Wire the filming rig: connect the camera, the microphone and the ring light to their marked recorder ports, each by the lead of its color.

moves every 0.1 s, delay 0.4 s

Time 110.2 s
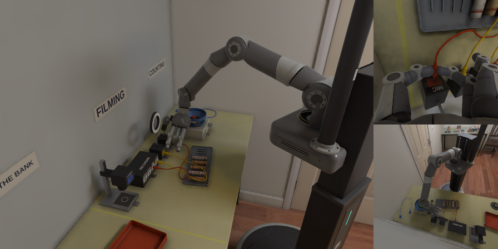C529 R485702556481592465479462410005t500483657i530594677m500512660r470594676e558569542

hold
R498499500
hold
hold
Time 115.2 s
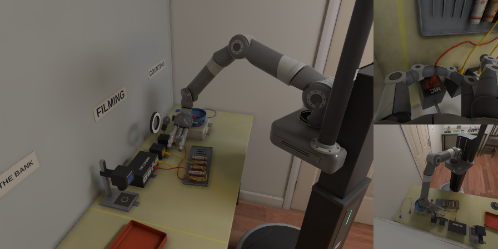C529 R487702555478590463484459410000t500486658i530608670m500508660r470605671e561568545

R490500503i500496502
R489499503
R487499503i500497501m500487493
R485499504
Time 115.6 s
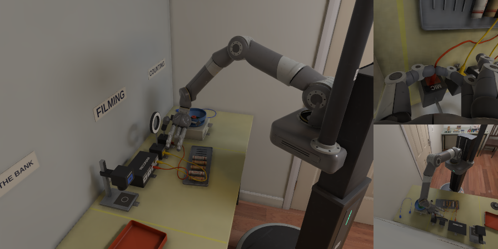C529 R485702556478590463484459410000t500486658i530601673m500508660r470597675e560570544

R483499505i500497501
R498501500500500500500
R498500500501500501500
hold
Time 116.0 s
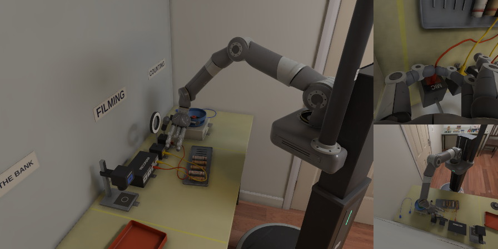C529 R484702556479590463483459410000t500486658i530597675m500508660r470595676e559571544

hold
hold
hold
R498500499500499501500
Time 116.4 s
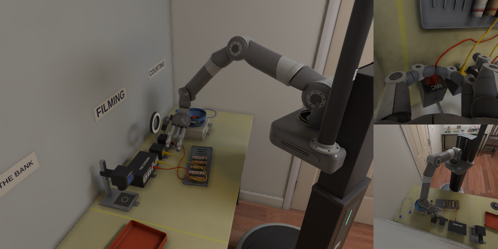C529 R484701556478591464483460410000t500486659i530595676m500508660r470595676e560570544

R500500499
R501500499
hold
hold
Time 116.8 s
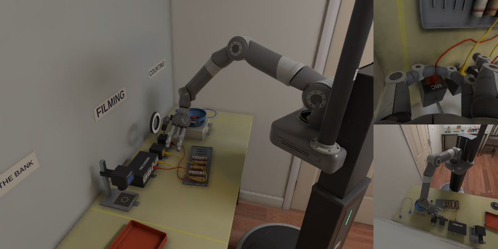C529 R484701556478591464483460410000t500486659i530595676m500508660r470595676e560570544

R499500499
R498500500
R497500500
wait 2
R500500500t500506495i500503499m500489493r500502499
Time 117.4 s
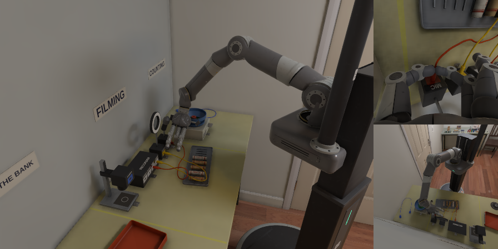C529 R484701556478590463484460410000t500486659i530595676m500508660r470595676e560570544

R502500499t500500497i500514493m500499496r500514493
Rt500493499i500523486m500510499r500517491
Rt500491500i500521486m500514501r500521487
Rt500491500i500516489m500514502r500516489
Ri500510492m500507501r500512490
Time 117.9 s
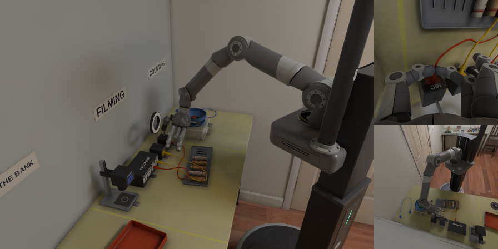C529 R484701556478590463484460410000t500486659i530597675m500508660r470596675e560570544

Rt500498500
Rr500505496
hold
hold
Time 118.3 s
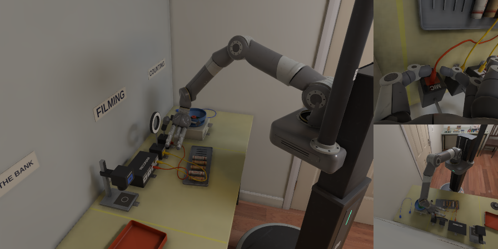C529 R485701555478590463484460410020t500478658i530621660m500521660r470620661e560569545

hold
R506499499t500495500m500505500
R513497498
R520495495
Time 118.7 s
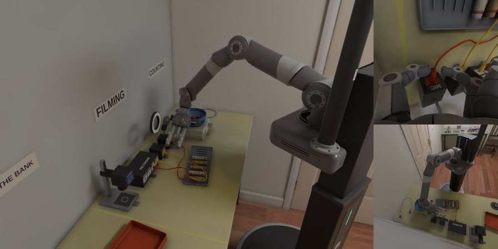C529 R485701556478590463484460410022t500476658i530624657m500522660r470623658e560569545

R524494493501500500500
R523488490503502499500
R524482488505503498500
R531476490507503497500
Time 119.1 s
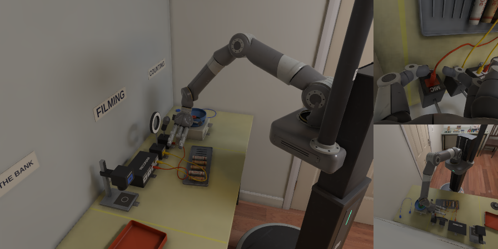C529 R489701555478590464484460410029t500473658i530624657m500526660r470625657e562567545

R538471495508504496500
R542471506507503496500e518459479
R542473516505502496500e520466484
R540474523504502496500e521473488
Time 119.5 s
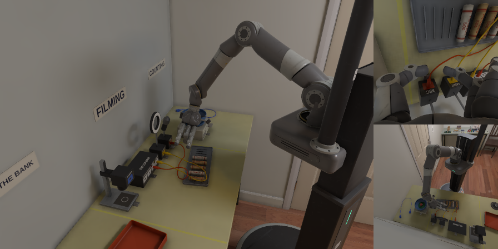C529 R500695550478593470481466408031t500472658i530624657m500526660r470625656e567555543

R540475528504502496500e521477490
R539475529504501496500e519480491
R538475530504501496500e518482492
R538476530504501496500e518484492
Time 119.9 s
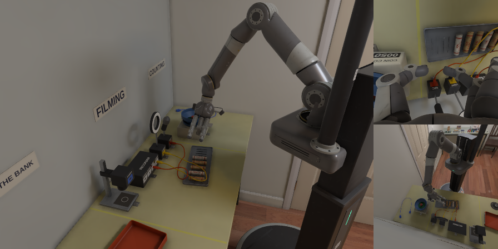C529 R518682555481596481475477406032t500472658i530624657m500527660r470625656e576536535

R538476530504500496500e517486492
R538476529504500496500e516487492
R537476530504501496500e515489493
R533478528503501496500
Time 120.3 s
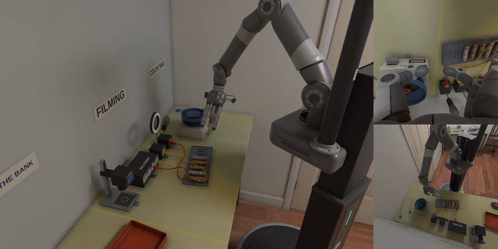C529 R535671567485598488472484405032t500472658i530624657m500527660r470625656e586526531

R529481523503501497500
R521487516502501497500
R513492510501500498500
R506496506501500499500
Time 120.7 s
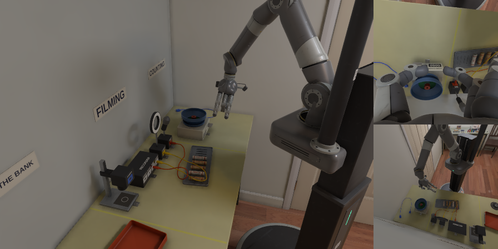C529 R552660581490599494471491405032t500472658i530624657m500527660r470625656e594520527

hold
hold
hold
hold
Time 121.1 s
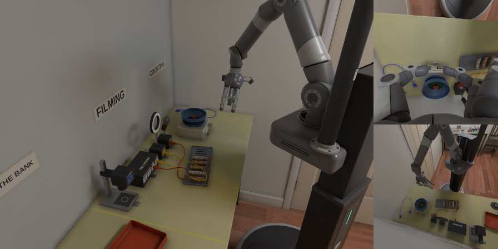C529 R561655587493600496470494405032t500472658i530624657m500526660r470625656e598518526

hold
B503500499
B512500496
B526500493
B539500489
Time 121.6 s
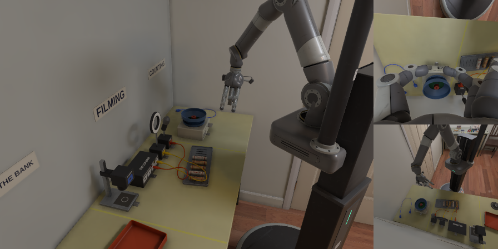C529 R561655587493600497470495405032t500472658i530624657m500527660r470625656e598518526

B549499486
B555499484
B559499485
B560499485
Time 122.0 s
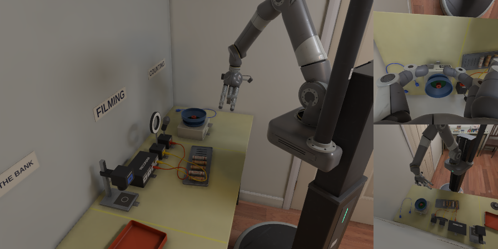C529 R559654592493600497469495405032t500472658i530624657m500527660r470625656e595518530

B556499485
B550499487
B541500490
B530500493
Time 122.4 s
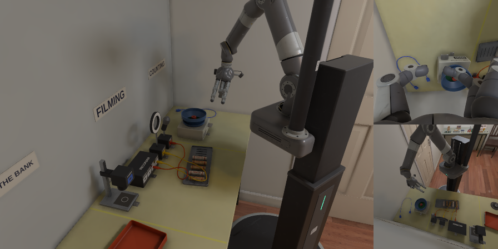C529 R551655615493600497465495407032t500472658i530624657m500527660r470625656e585518552

B516500495
B505500500
B501500512
B503500527
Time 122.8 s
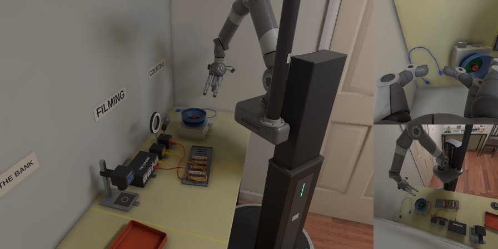C529 R543655638493600497461495408032t500472658i530624657m500527660r470625656e575518572

R498501500 B506500541
R498501500 B509500553
R499500499 B510500562
R499500499 B511500567
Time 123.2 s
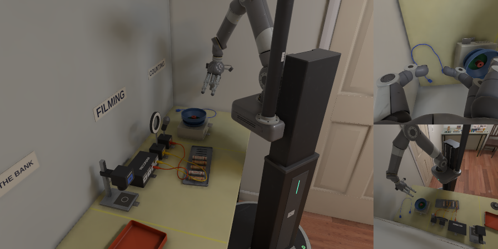C529 R541654641493600497461495408032t500472658i530624657m500527660r470625656e573518576

B511501570
B511501571
B510501568
B510501562
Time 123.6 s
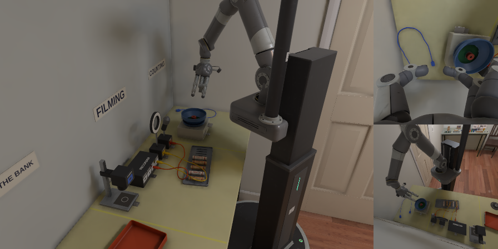C529 R523655634493600497473495404032t500472658i530624657m500527660r470625656e561518573

B509500553
B507500541
B504500529
R501499501 B502500515
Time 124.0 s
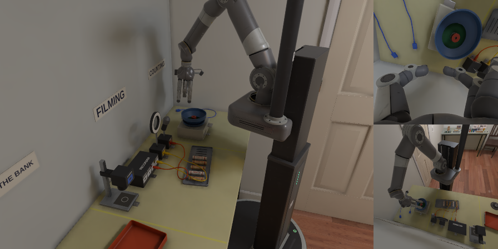C529 R494655615495600495497495400032t500472658i530624657m500527660r470625656e547518566

R502499502
hold
R500500500
hold
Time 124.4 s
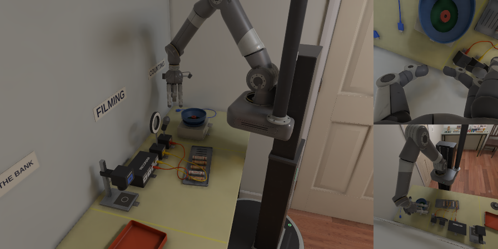C529 R479655601495600495511495401032t500472658i530624657m500527660r470625656e539518560

hold
hold
R501503508
R501507517499500500500
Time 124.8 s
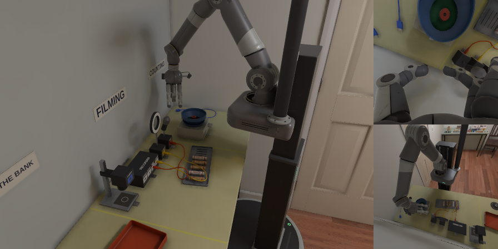C529 R479655601495600494511495401032t500472658i530624657m500527660r470625656e539518560

R502512529498499500500
R503516539498499500500
R504518546498499500500
R504520548498499500500e502525543
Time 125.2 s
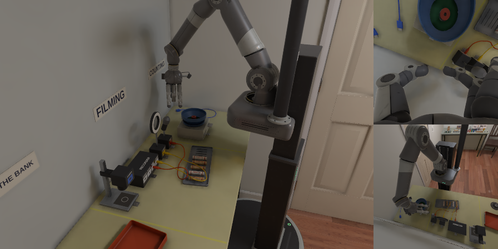C529 R479655601495600494512495401032t500472658i530624657m500527660r470625656e538518561

R504521549498499500500e510528550
R504520550e514531549
R504522548499499501500e513533544
R504524547e512535539
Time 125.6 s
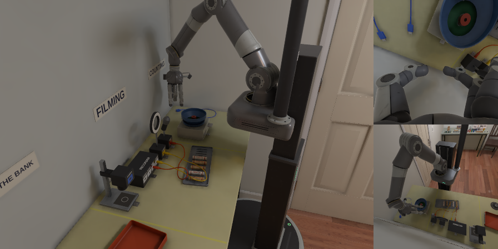C529 R480662618496600491513492401032t500472658i530624657m500527660r470625656e535526573

R505527545502499502500e509534533
R505529543503499502500e510534529
R504530541504500502500e507535525
R504530539504500502500e501534518
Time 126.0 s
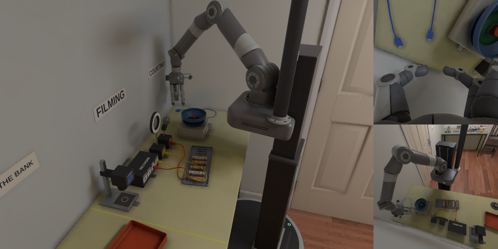C529 R482671640496599488515489402032t500472658i530624657m500527660r470625656e539540595

R502526531504499501500e497529512
R500520524
R499518514
R499519506
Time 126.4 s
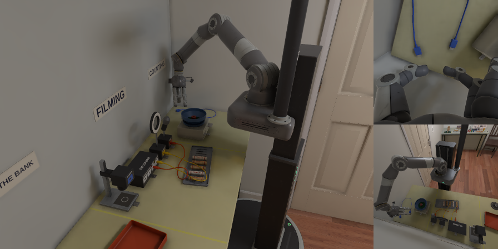C529 R484682658495599490516491402032t500472658i530624657m500527660r470625656e543557609

R499516501
R500510500
R500505500501500500500
hold
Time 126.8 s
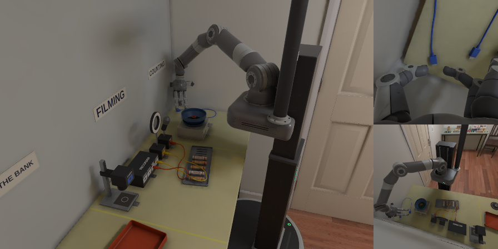C529 R485694671494600493517494402032t500472658i530624657m500527660r470625656e542570613

R500500499
hold
hold
hold
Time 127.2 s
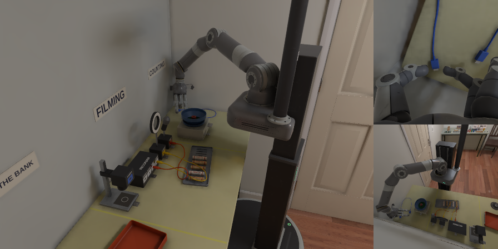C529 R485699672494600494517495402032t500472658i530624657m500527660r470625656e541573614

hold
R499500499
hold
hold
hold
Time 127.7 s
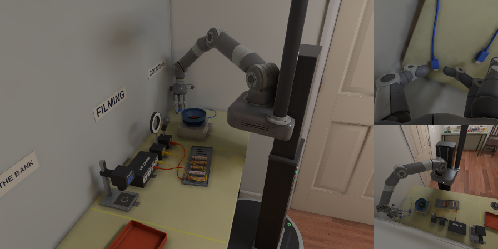C529 R485700672494600494517495402032t500472658i530624657m500527660r470625656e541573614

R501506500
R501511500
R501512500
R500509500
R500508500
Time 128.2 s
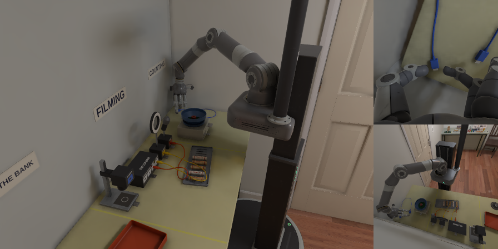C529 R485700671494600494517495402032t500472658i530624657m500527660r470625656e541573614

R500508500
R500508500
R500506500
R500504500
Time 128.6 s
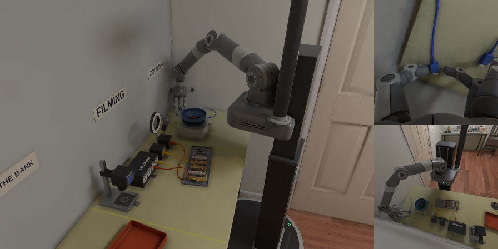C529 R485704671494600494517495402032t500472658i530624657m500527660r470625656e540577615

R500503499
Ri500498502
R500503499501500501500
Ri500497503
